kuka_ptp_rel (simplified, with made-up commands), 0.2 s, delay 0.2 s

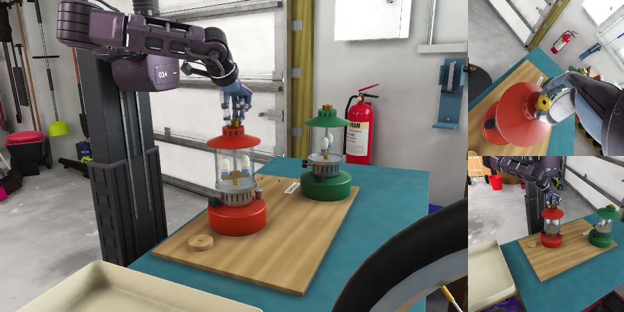R joints 102 61 -111 103 125 -56 -59, 443 -177 1111, -1 -1 -100, 3 100 -1, 29, tips 12 18 104, 20 60 106, 5 59 105, -8 34 53, -18 33 47. Torso joints 805. Base. Camera 870 -968 1281, -46 84 -28, 88 47 -4

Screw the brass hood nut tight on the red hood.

PTP_REL {A1 1.54, A2 -1.91, A3 -2.40, A4 -2.19, A5 2.29, A6 -2.75, A7 -5.97}
SET_torso({t1 -1.8})
